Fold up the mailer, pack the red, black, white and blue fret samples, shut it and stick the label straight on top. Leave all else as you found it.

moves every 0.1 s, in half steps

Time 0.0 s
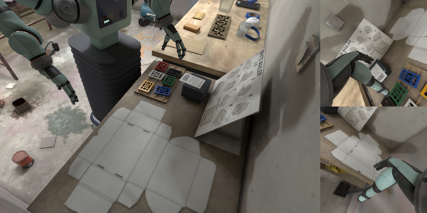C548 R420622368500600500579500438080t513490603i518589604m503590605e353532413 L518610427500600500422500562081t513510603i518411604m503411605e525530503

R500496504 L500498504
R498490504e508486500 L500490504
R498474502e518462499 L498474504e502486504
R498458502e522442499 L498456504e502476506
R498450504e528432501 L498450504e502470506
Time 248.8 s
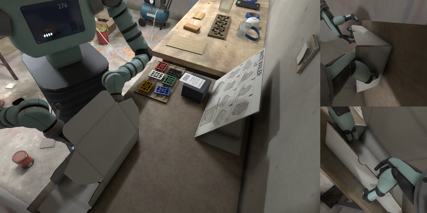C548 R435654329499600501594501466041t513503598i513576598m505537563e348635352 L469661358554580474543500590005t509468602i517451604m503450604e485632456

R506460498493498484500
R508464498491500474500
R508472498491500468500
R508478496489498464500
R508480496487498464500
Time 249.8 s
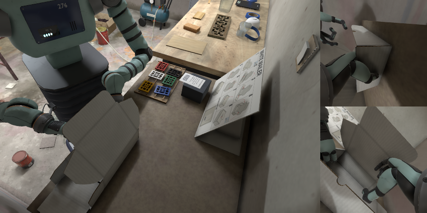C548 R441638327551585484580447473041t513503598i513576598m505537562e336638364 L469661358554580474543500590005t509468602i517451604m503450604e485632456

R549456476491500472500
R557456472e559506480
R567458469502500506500e583498461
R573468467507500522500e596484442
R573478463509500530500e600470434
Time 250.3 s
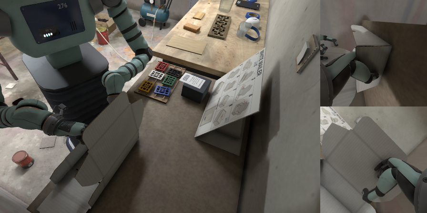C548 R458626319557580482576440475041t513503598i513575599m505537562e354637354 L469661358554580474543500590005t509468602i517451604m503450604e485632456

R569488465509500530500
R563498470509500528500
R555506474507500522500
R547510478505502516500
R520502491502502510500
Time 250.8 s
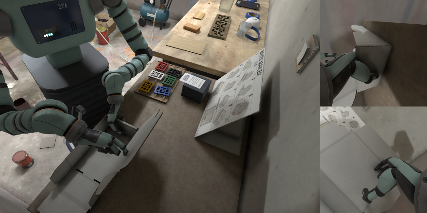C548 R474627312538592489587461471040t513503598i513575598m505537562e374627342 L469661358554580474543500590005t509468602i517451604m503450604e485633456

R482492507500500502500
R459484518498500496500i500502500
R451484522498500494500
R455488522498500494500i499501500
R463496517498500494500
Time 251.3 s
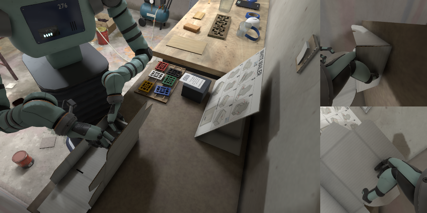C548 R464624316540591487586458472041t513503598i513576598m505537562e367631344 L469661358554580474543500590005t509468602i517451604m503450604e485633456

R465502515498500492500i500499500
R465504517500500492500
R465504517500500494500e463516525
R465504515e465512521
R474502511e474506513
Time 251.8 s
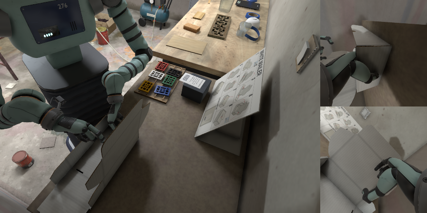C548 R454624321545588486584453472041t513503598i513576598m505537562e356635350 L469661358554580474543500590005t509468602i517451604m503450604e485632456

R490500504e490502504
hold
hold
hold
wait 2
R506502496
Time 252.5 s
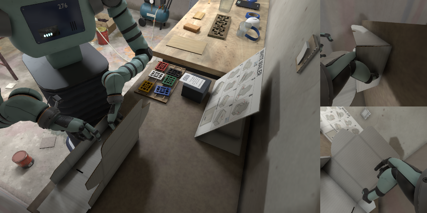C548 R453625322545588486584453472041t513503598i513576598m505537562e354635351 L469661358554580474543500590005t509468602i517451604m503450604e485632456

hold
hold
hold
R504502496500494504500t500498503i500504504 L506514500496496496500
R504506494500488508500t500493507i500510507 L504506500492492498500
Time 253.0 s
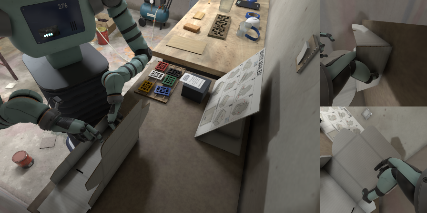C548 R453625321544589487585455475044t513501599i512579601m505537562e355635350 L469661358554580474541502591005t509468602i517451604m503450604e484633456

R504506492500486510500t501489505i500510505 L504500498490490498500
R502504492500484510500t502491502 L504494500490488498500
R502502494500484510500t500494499i501503499 L504490500490490498500
R500502496500486510500 L502488504492494498500t505486495i500507497m500506498
R500502496500484510500i500504499 L507490518
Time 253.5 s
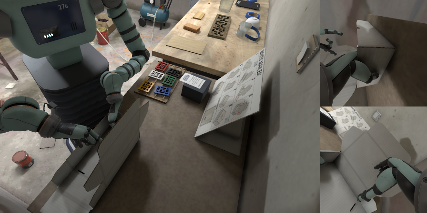C548 R454628319536593493592463488059t513490603i513587605m505537562e354629341 L470659358556579474533508594005t509467602i518451604m503449605e480635458

R500504496500484512500t499499500 L517494533
R502506496500484512500 L528496547498498500500
R502504496498484510500 L534498555
R502504496500484510500 L536498557
R502506494500486510500 L536498559
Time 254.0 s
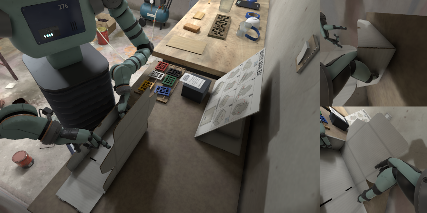C548 R454630317527596498596473502060t513490603i513589604m505537562e355623333 L478659371556579474533509594005t509468603i518451604m503449605e485633471

R502504494500486510500 L536500559
R500504496500484512500 L536500559
R502504496500484512500 L536498559500498500500e524464559
R502504494500484510500 L536498559
R500504494500486510500 L534498557
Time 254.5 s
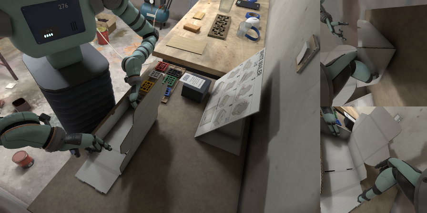C548 R454632315517599502597483517060t513490603i513589604m505537562e359617328 L488659387556579474532509594005t509468603i518451604m503449605e492624489

R500504496500488510500 L532498553
R500504496498488508500 L526498543
R500504496500488508500 L517498531500498498500
R500500498500492504500 L509498518
hold
